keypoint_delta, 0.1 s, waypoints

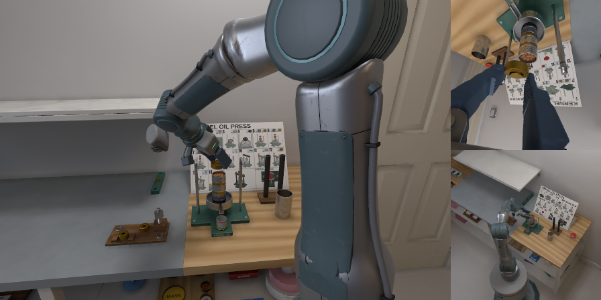R -36 279 687, 34 71 62, -78 -16 60, 39. Base. Camera 515, 0 35 94, 100 1 0

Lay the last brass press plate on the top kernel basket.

R506508537491498508505499496 B500501500
